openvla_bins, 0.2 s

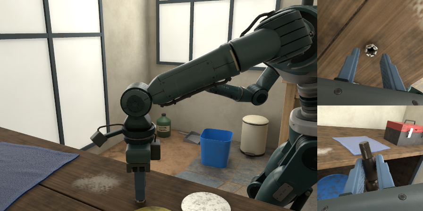R 7 -63 1011, -85 16 -50, -49 -58 65, 20. L -41 187 587, 1 96 29, -3 -29 96, 36. Camera 382, -1 -96 -28

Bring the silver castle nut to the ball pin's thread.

128 128 128 128 128 128 0 128 140 132 128 128 128 83
